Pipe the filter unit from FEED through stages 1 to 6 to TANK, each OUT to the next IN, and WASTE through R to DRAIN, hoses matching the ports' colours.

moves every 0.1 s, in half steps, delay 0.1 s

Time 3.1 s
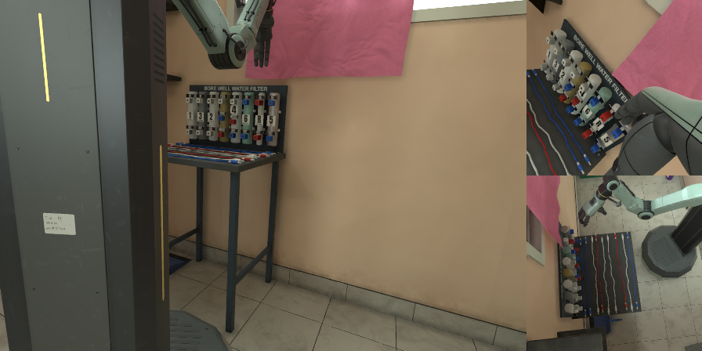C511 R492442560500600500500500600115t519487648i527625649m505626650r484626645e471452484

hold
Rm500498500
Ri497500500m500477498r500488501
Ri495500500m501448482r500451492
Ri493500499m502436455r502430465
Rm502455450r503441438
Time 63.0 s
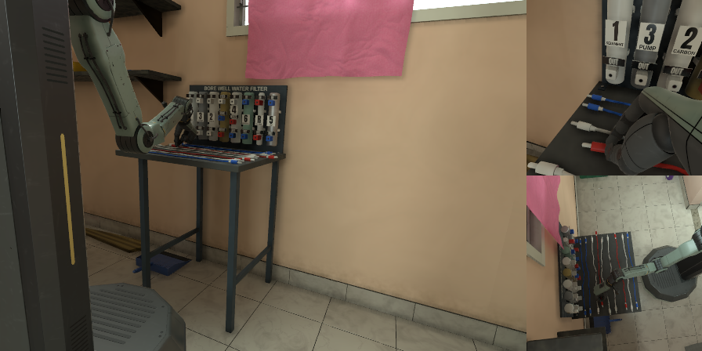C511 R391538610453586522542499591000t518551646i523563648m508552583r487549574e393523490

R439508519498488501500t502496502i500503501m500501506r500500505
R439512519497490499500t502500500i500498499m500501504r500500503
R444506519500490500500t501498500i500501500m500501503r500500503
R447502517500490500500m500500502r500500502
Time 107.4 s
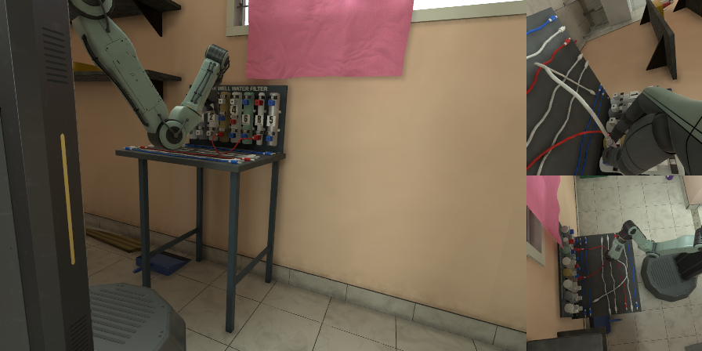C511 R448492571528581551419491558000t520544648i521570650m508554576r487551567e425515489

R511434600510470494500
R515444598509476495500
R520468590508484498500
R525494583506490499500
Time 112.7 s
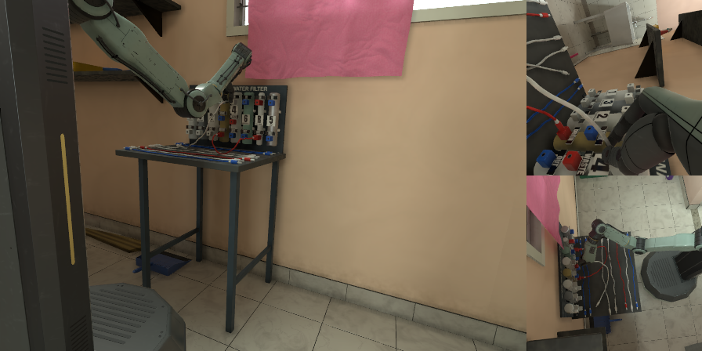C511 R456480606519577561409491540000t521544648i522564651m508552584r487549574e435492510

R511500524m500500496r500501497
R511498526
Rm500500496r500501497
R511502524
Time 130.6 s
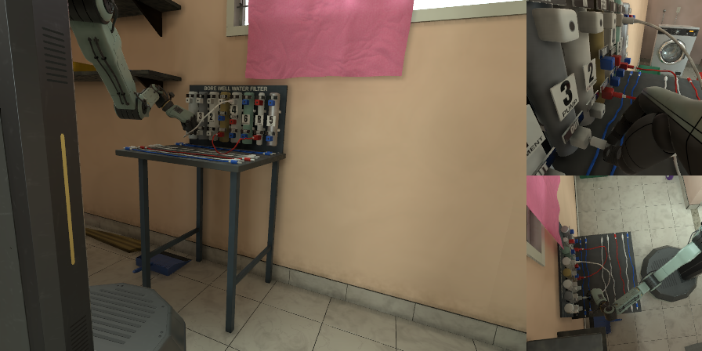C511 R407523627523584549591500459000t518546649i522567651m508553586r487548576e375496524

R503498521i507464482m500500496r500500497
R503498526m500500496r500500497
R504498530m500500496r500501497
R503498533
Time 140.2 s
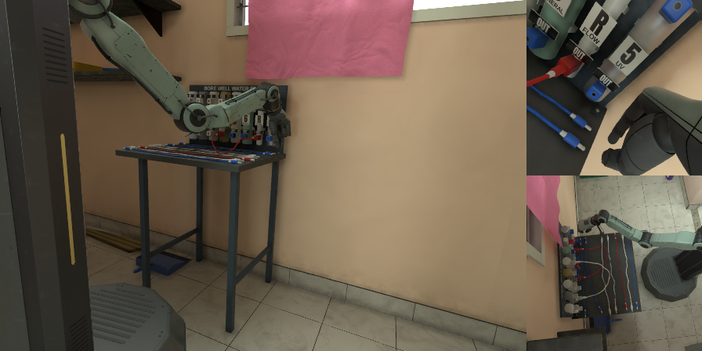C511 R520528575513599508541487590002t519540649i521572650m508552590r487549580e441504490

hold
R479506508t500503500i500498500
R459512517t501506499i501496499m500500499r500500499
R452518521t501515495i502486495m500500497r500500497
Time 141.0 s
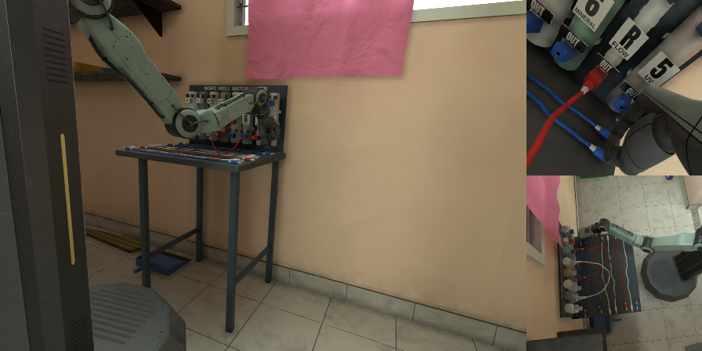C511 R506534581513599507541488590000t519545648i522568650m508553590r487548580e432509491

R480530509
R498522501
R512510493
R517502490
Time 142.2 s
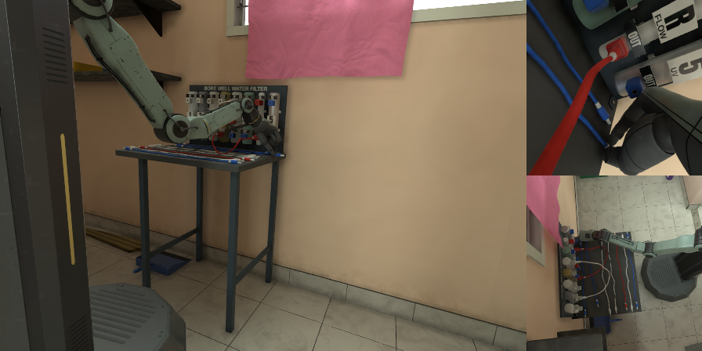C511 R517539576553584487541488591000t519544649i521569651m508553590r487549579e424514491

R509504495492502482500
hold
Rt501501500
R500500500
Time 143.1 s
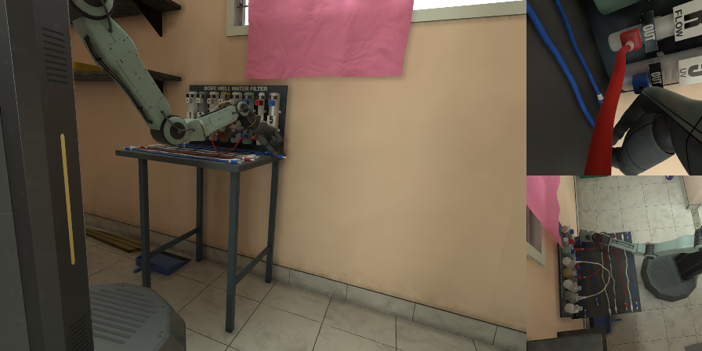C511 R518539576560578484541488591000t519543649i521569651m508553590r487549579e422515491

R523502491505490509500
R518510492505490509500t500496500i499504500
R507514496502494508500
R499510498502496503500
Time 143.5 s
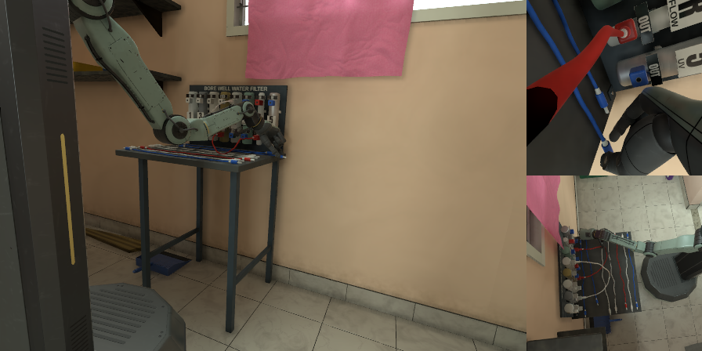C511 R522541574556582489536488592010t519536649i521577650m508553590r487549579e426514489

hold
R500500500500500500500
hold
Rt500503500i500497500
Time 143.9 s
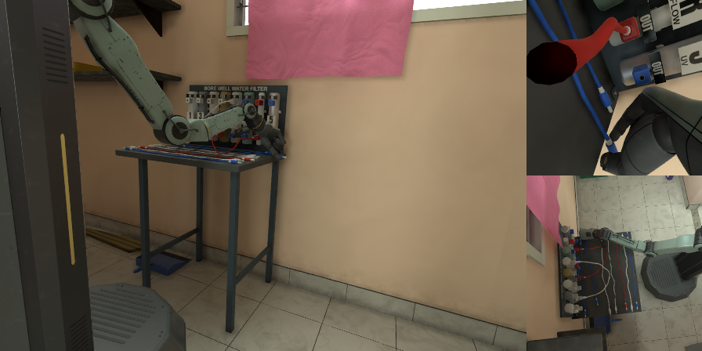C511 R522541574555583490535488593010t519536649i521577650m508553590r487549579e426515489

Rt500506500i501494500
Ri501494500
Rt500505500i501494500
Rt500505500i501494500
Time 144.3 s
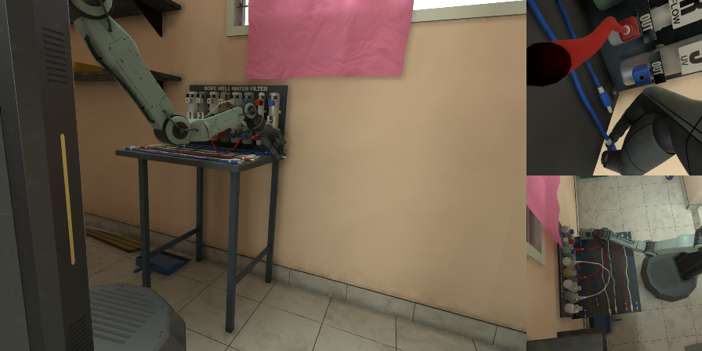C511 R522541574555583490535488593003t519541649i521572651m508553590r487549579e426515489

Rt501506498i501493498m500499499r500500499
Rt501513495i502487494m500499496r500500497
Rt502519493i503481492r500500496
Ri503482493m500500496
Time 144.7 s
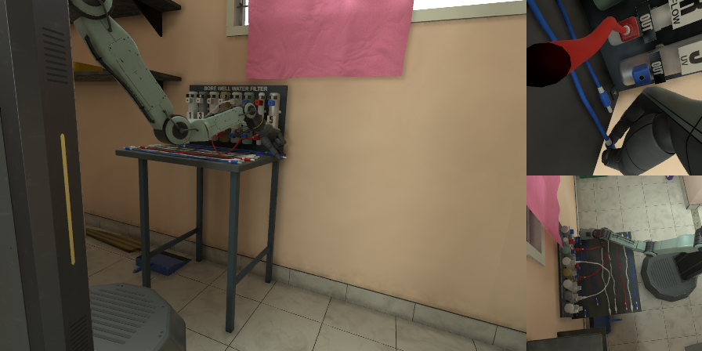C511 R522541574555583490535488593000t519542648i522569650m508552587r487549577e426515489

Rm500500496r500500497
Rm500500496r500500497
Rm500500496r500500497
Rt503518494m500500496r500501497
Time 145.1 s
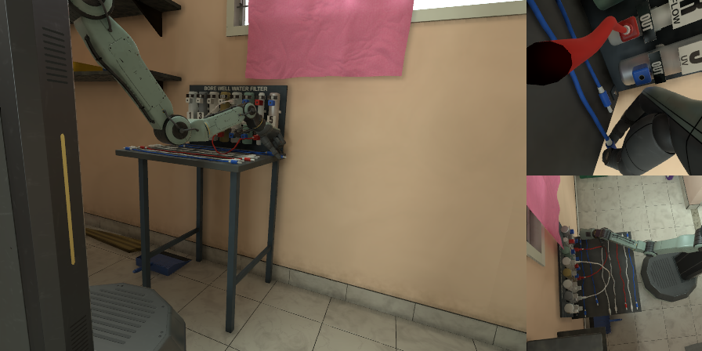C511 R522541574555583490535488593000t519542648i522569650m508552582r487549573e426515489

R500498500m500500496r500501497
R500486500
R496468498m500501497r500501497
R481450483498496504500
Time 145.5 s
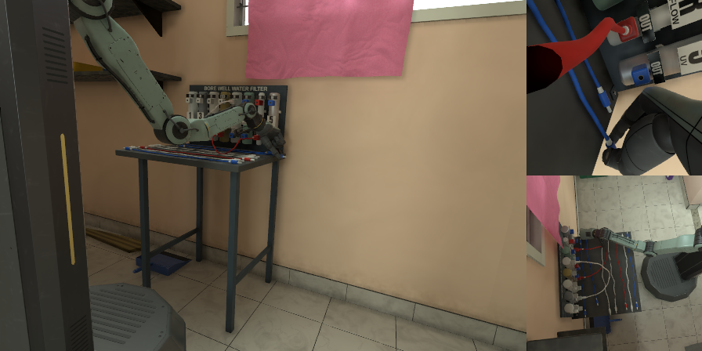C511 R521539574555583490535488593000t519542648i522569650m508553578r487550570e426514489

R463442468498492508500
R441452446495484512500m500501499r500501499
R424468428494476513500
R412474419493470511500
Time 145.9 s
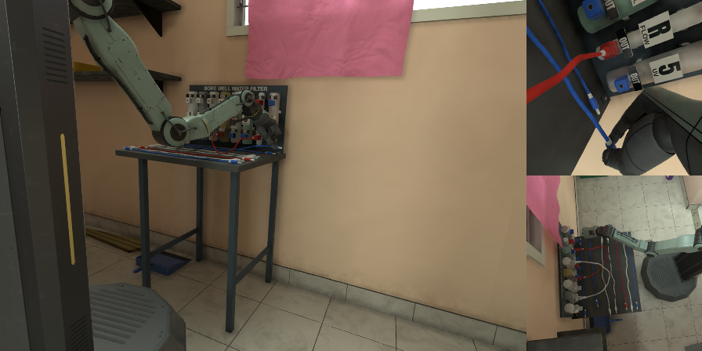C511 R511529566551585493527491596000t519542648i522569650m508554576r487551568e423519483

R408476417493466511500
R406478418492460509500
R407478422490454506500
R412480444491448501500
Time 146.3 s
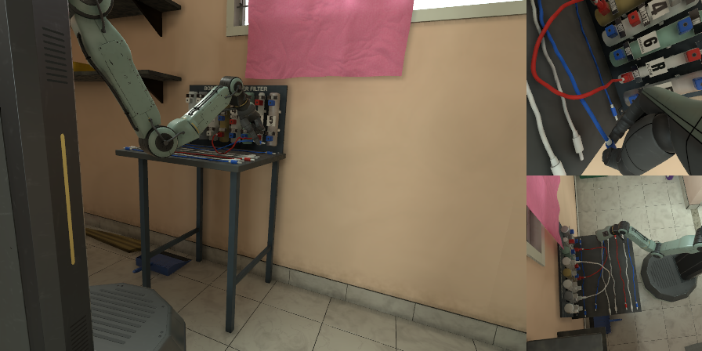C511 R491523549548588503499497600000t520543648i522569650m508554576r487551568e417525472

R419484468492444498500
R433490499493442495500
R447494528496442493500
R460496558500440493500
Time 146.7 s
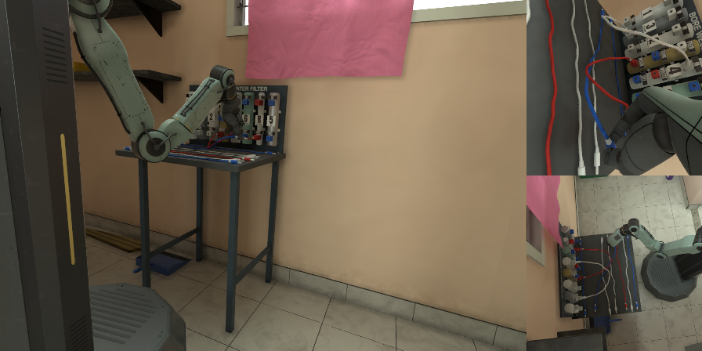C511 R474520545547586519459503591000t520543648i522569650m508554576r487551568e416526470

R469498582504440495500
R479500600509442495500
R482504609513444495500
R488506611516448495500
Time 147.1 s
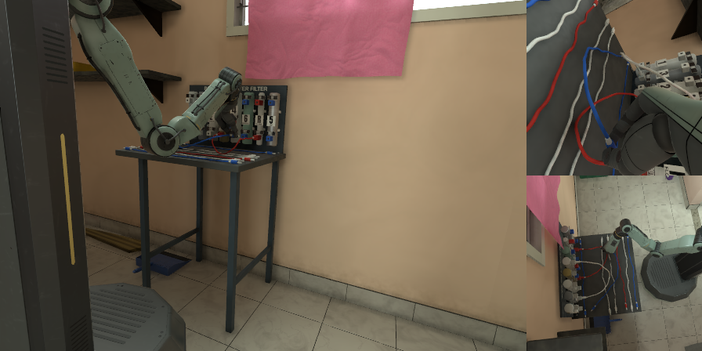C511 R468520565539582542424503565000t520543648i522569650m508554576r487551568e423520480

R495508607514456496500
R508514597511470498500
R518518587509484499500
R521514569
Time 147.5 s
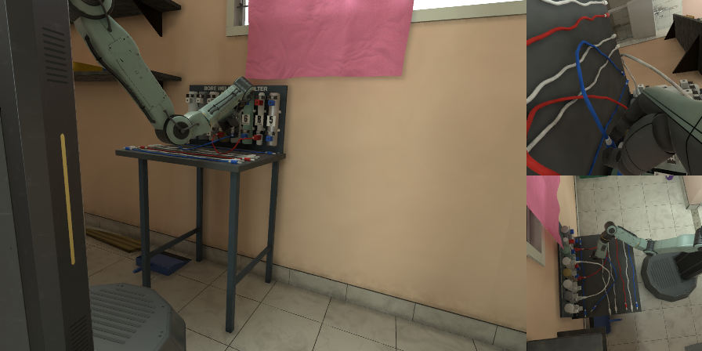C511 R468522588526578557409500541000t520543648i522569650m508554576r487551568e429511492

R520508551
R513502530
hold
R501500502
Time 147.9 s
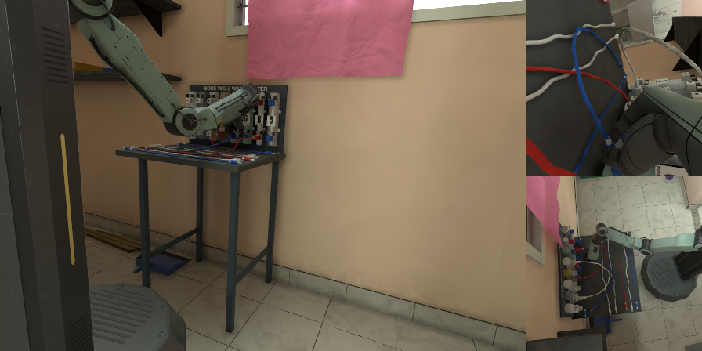C511 R471524597525577559408500540000t520543648i522569650m508554576r487551568e432507496

hold
hold
R505500504494500501500
R509498511487500505500
R507498512
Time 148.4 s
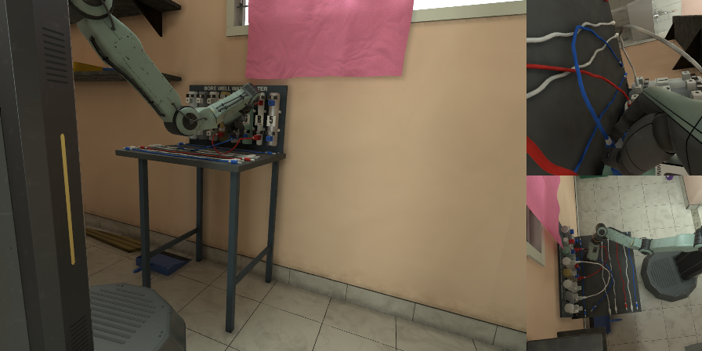C511 R472524598525579557408500540000t520543648i522569650m508554576r487551568e433504498

R503498510497500502500
R502498508
R504498507
R505502509
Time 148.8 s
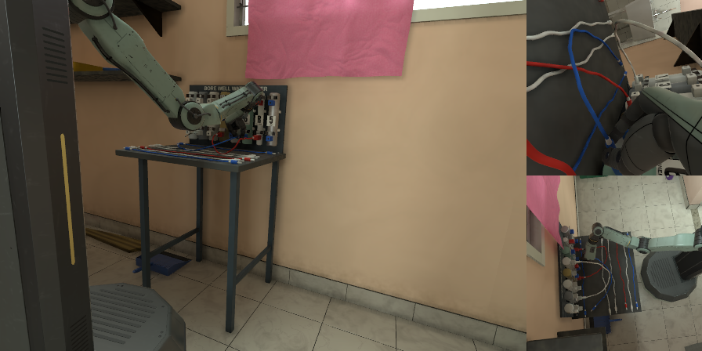C511 R473523600524581554408500540000t520543648i522569650m508554576r487551568e435502500

R505500509
R505498509
R506498510
R508500514
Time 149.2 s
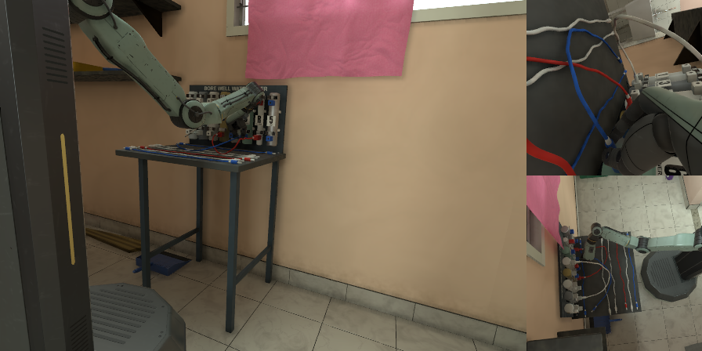C511 R474523601523581554408500540000t520543648i522569650m508554576r487551568e435500501

R508502514
R506502510
hold
hold
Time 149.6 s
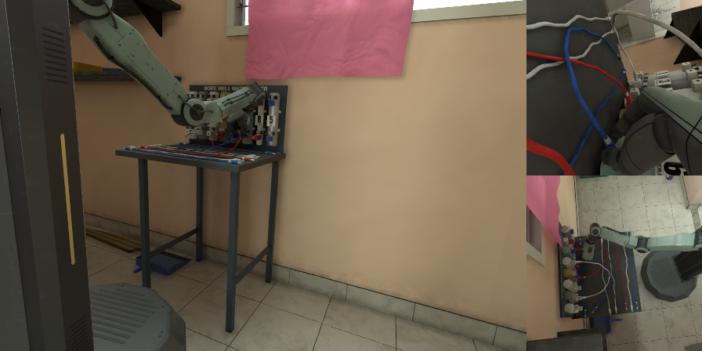C511 R474523603523581554408500540000t521543648i522570650m508554576r487551568e436499502

hold
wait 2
Rt501513496i502486496
R505500504t500505499i500495499
R504500502t500499500i500501500
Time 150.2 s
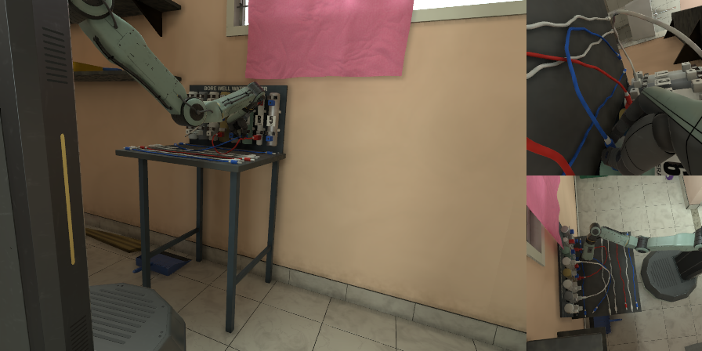C511 R474523603523581554408500540001t521543648i522570650m508554576r487551568e436499502

hold
R502500499t500499500
Rt500499500i500500499
R496500493502500499500t500497500i500502500
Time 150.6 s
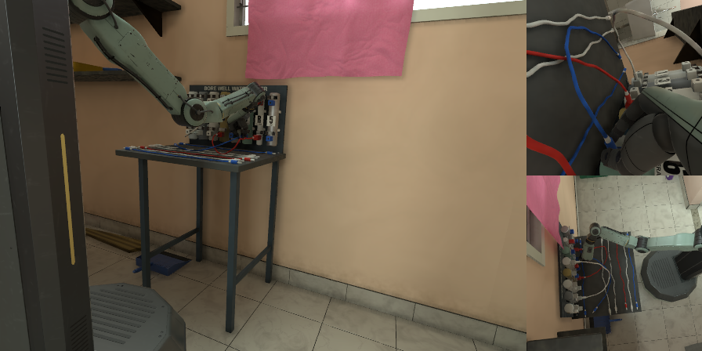C511 R475523603524581554408500540003t521541648i522572650m508554576r487551568e436499502

R492500486503500498500i500502500
R491500484505500497500
R491500484505500497500t499499500i499501500m500501504r500498505
R492502486506500499500t499499500i499501500m500498508r500499506
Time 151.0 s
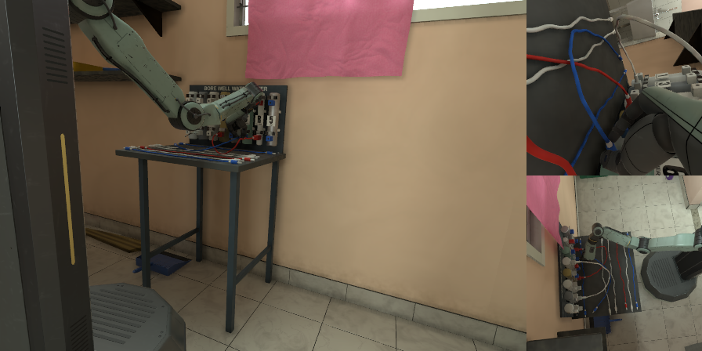C511 R473523600525578557409500540007t521538648i522574650m508555577r487551569e434504499

R491502489506500499500m500496507r500499506
R493502492m499499507r500499507
Rm499502504
R500500500m500502504r500499504
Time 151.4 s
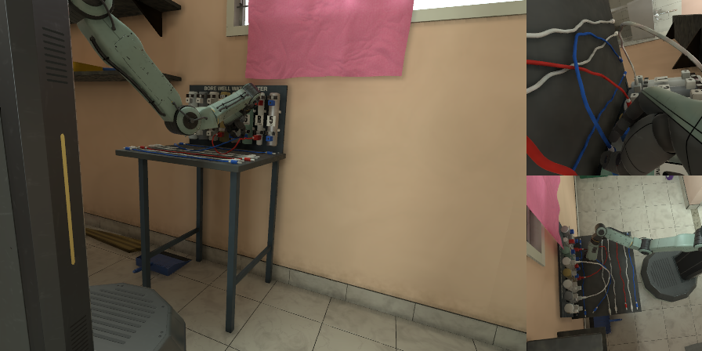C511 R472523598526576559409500540007t520538648i521575650m508553586r487549578e432506496

hold
Rt499501500i500498500m500499503r500500501
R499500498t500504500i501494500
R501500497t500504500
Rt500504500i501494500
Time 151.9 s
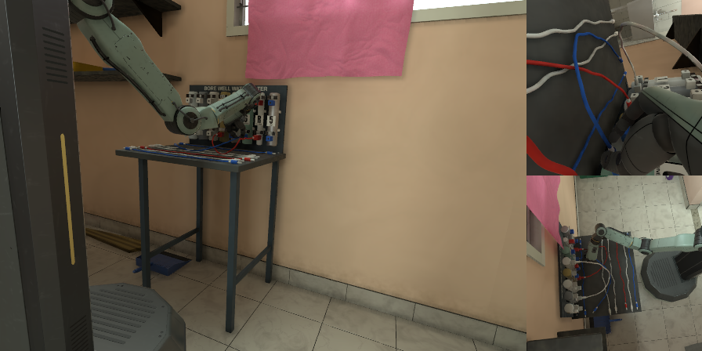C511 R472524598526577559409500540003t520540648i521572650m508553590r487549579e432506496

Rt500504500i501494500
R501500502t500504500i501494500
R500500504t500501500i500497500
R501500506t501512496i502486495m500500498r500500499
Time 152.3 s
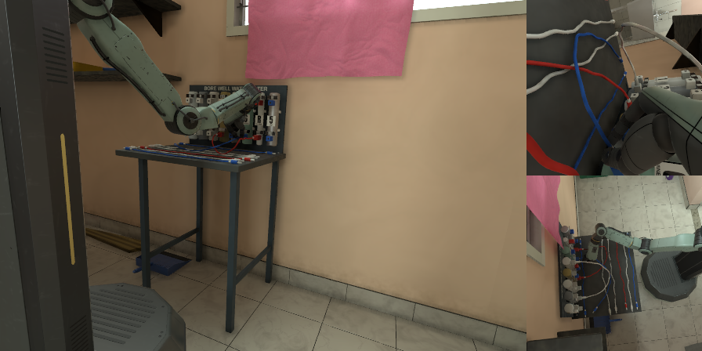C511 R472524598526577559408500540000t520543649i522567651m508552590r487549579e432506497

R504500507t502525491i504473489m500499496r500500496
R505498509t503534485i506465482
R507496512m500500496r500500496
R508496518i505466482m500500496r500500497
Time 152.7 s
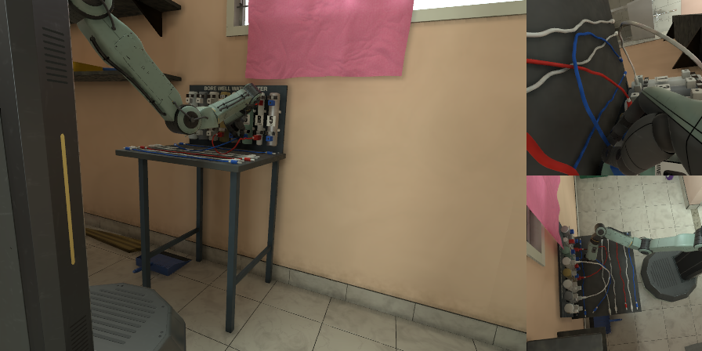C511 R472524599525577559408500540000t521544648i524564651m508552586r487549576e433505497

R510496522m500500496r500500497
R511496524m500500496r500501497
R513496527
Rm500500496r500501497
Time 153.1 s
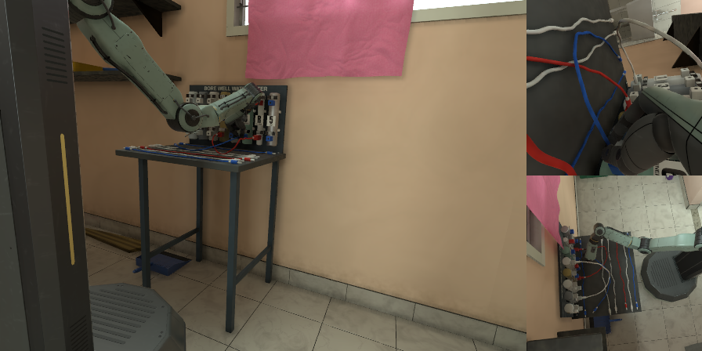C511 R473523600525577558408500540000t522545648i523565651m508552581r487549572e434504499

R511496519
Rm500501497r500501497
hold
R510498517
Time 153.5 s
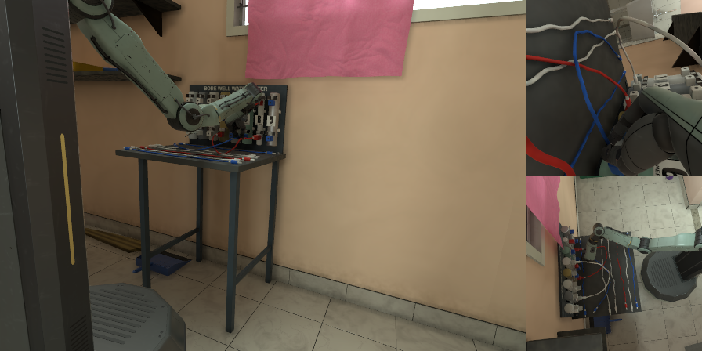C511 R473523600525578558408500540000t522545648i523565651m508553577r487551568e434503499

R506498510m500501499r500501499
R502500503
R499500498
R498500497
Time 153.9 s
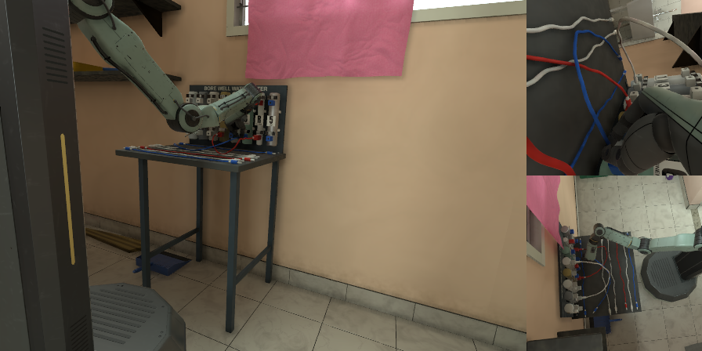C511 R472523600526577559408500540000t521545648i523565651m508554576r487552567e433505498

R498500497
hold
hold
R498498497t503529488i506469485m500500501r500500501
Rt501516494i503483492m500499506r500498505
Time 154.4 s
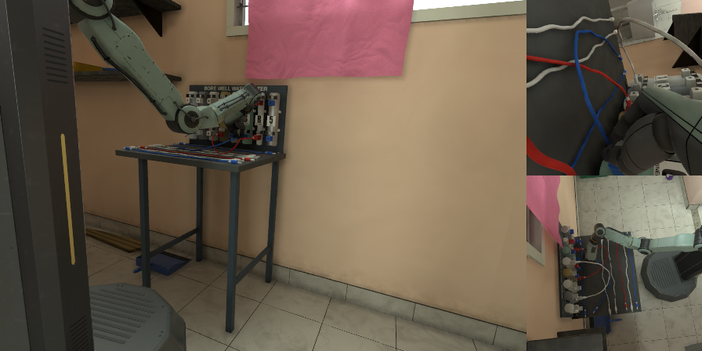C511 R472523600526577559409500540000t520545648i522565651m508554576r487552567e433505497

Rt499501499i500500498m500499510r500497509
R496496493t499495501i499506500m500499511r500500508
R493490488i498506500m500500507r500499507
R494480482t501496501i499506500m500500504
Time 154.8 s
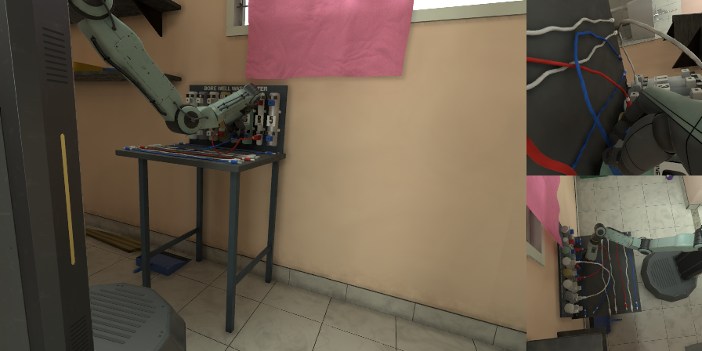C511 R472522598526576559409500540001t519541649i521570650m508552588r487550577e432506497

R501466469t501499500i500502500
R507452457
R518438443i500499500
R525428439499500503500
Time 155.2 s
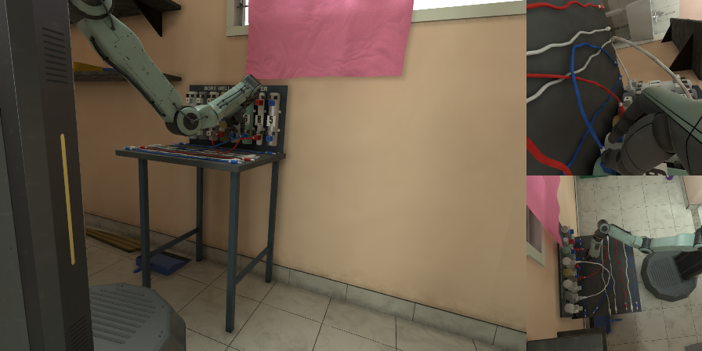C511 R473512589526576559409500540003t520541649i521573650m508552589r487548579e434507494

R515418443496506505500
R496412449491516505500
R464414470486530508500t499500500
R435422491485542513500
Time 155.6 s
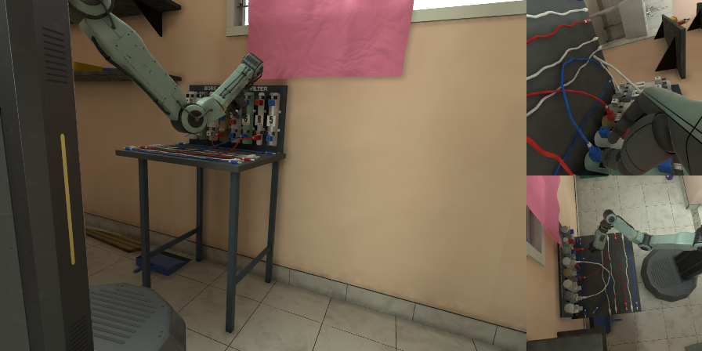C511 R472494578530580552414499552002t520541649i521572650m508552589r487548579e438504494

R417428504489548518500
R409432511494552522500
R412440511501554525500
R415444512506552527500
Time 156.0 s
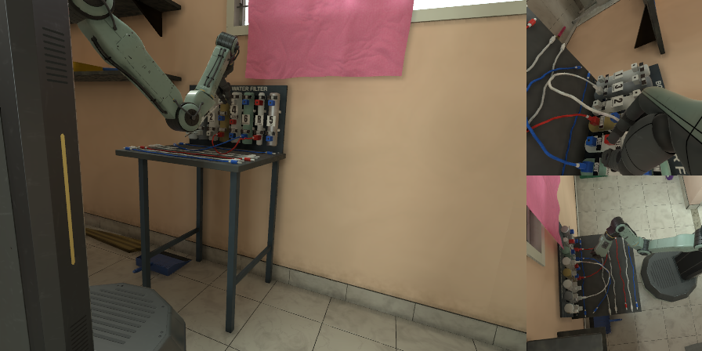C511 R454480580533588535441490580002t519541649i521572650m508552589r487548579e429504502

R420454514508550530500
R425466518507548533500
R430480522507546535500
R433490525506546538500
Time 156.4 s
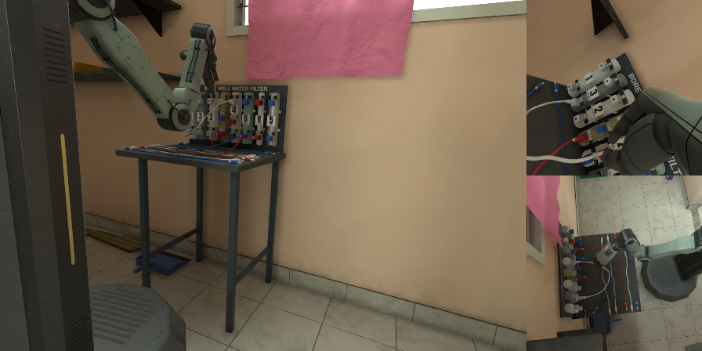C511 R437472583523593529479475595002t519541649i521572650m508552589r487548579e419504509

R437502527504546539500
R438512529503544537500
R439526535500544537500
R440538539498546536500
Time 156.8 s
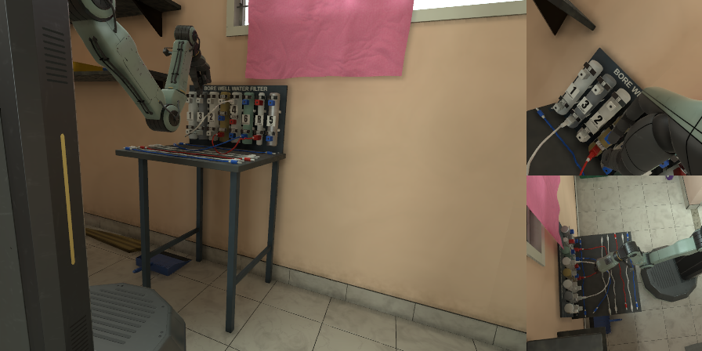C511 R422475590505596526520473594002t519541649i521572650m508552589r487548579e407506512

R440552544494548534500
R440564548489548529500
R440578553488548523500
R441588557487548517500
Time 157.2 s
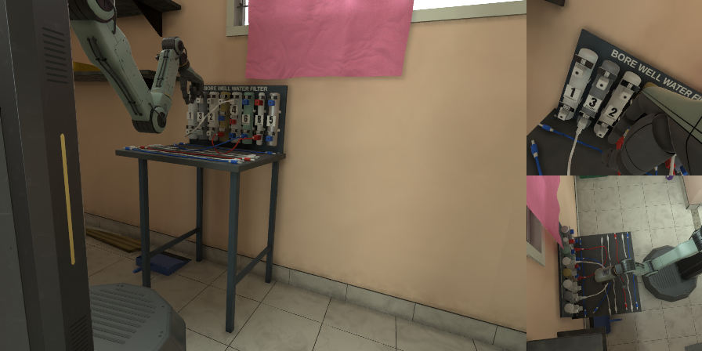C511 R409489600491598520557489581002t519541649i521572650m508552589r487548579e394508513

R442594559487546510500
R442594559488544503500
R444590555491540496500
R449584552495534491500
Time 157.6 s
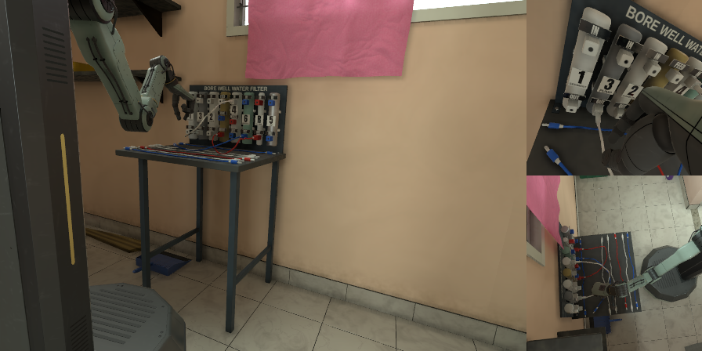C511 R396509612493599514581498558002t519541649i521572650m508552589r487548579e381506515

R454578548496528489500
R456570544499522487500
R458566540503520485500
R467552531503514489500
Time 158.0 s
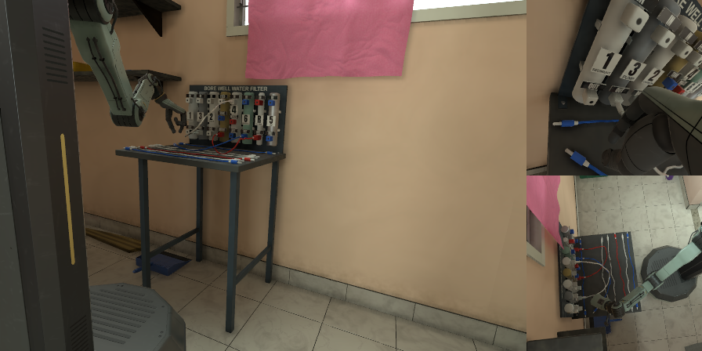C511 R387525622505599512590490542002t519541649i521572650m508552589r487548579e372502519

R484526516501506495500
hold
hold
hold
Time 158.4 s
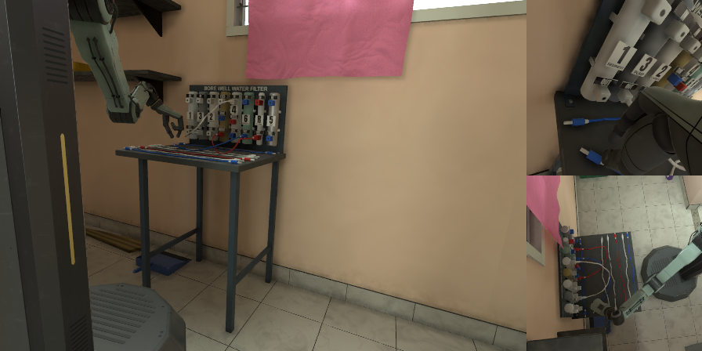C511 R385528624508599513591488539002t519541649i521572650m508552589r487548579e370500520

hold
R503522494500498500500t500501500i500499500
R505544485500496500500t500503499i500497499
R509546483t501513496i502487496m500500498r500500498
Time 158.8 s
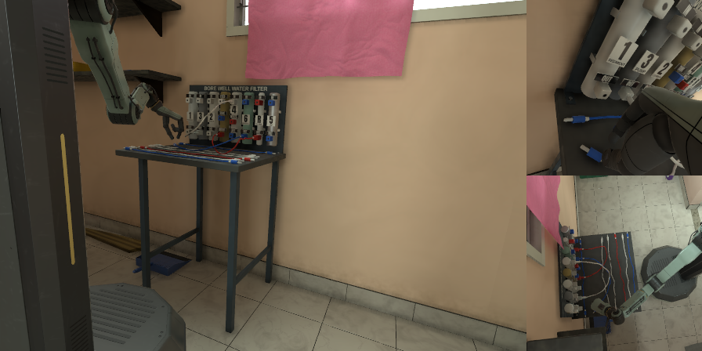C511 R386533623508599513590488541001t519542648i521571650m508552589r487548579e371503517

R508536486t500502500i500498500m500500501r500500501
R501522497t501508498i501493498m500500499r500500499
R491510512500498500500t501510497i501491497m500500496r500500496
R477502525500488500500t501506498i501494498m500500496r500500496
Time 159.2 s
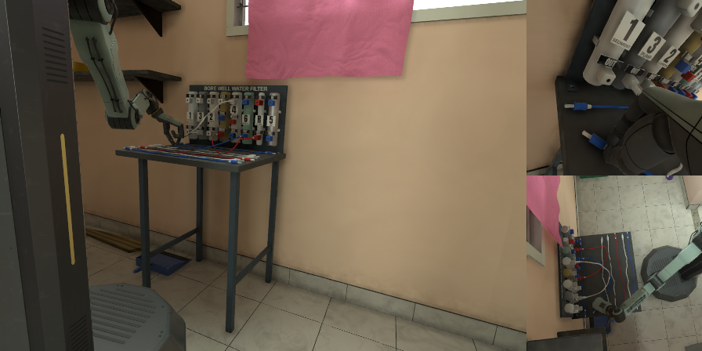C511 R386538622508599513590488542000t520548647i522565649m508553588r487548577e371505516

R467502531500480500500t500501500i500499500m500500496r500500496
R464504530504476502500m500500497r500501498
R465506527511474507500m500500498
R471508521525474520500i500499500
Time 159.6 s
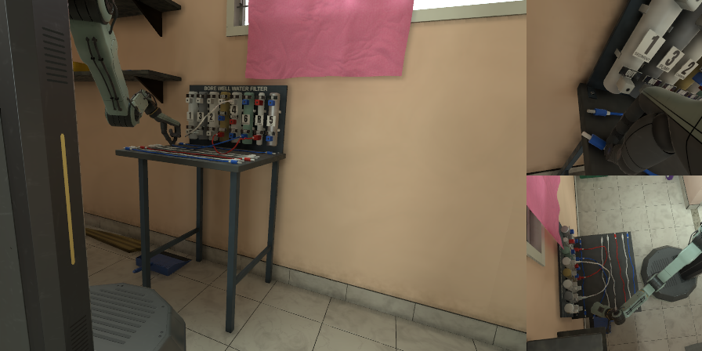C511 R378538629503598518582487556000t519550647i522564649m508553583r487549573e370504516

R474510519538472529500t501500500
R480512514538476529500m500500499r500500499
R484514512531482526500m500500497r500501498
R487512510521486520500t500499501i500501500
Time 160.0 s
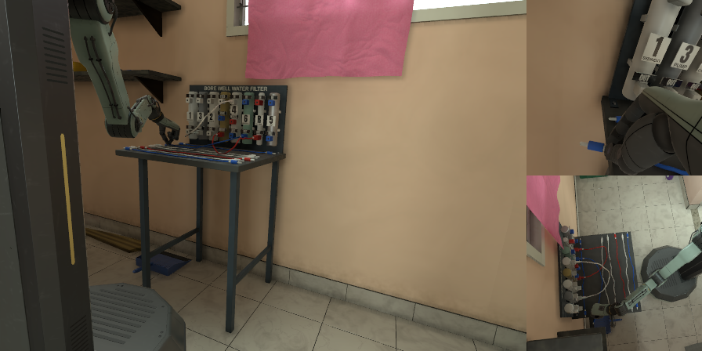C511 R373540633479589540574488566000t520550647i522563649m508553582r487550572e376515505

R492506507514490513500t500498501m500500499
R498502504508496507500t500495502i499506502m500500508r500498508
Rt500495501
R500500500501500502500i499503501
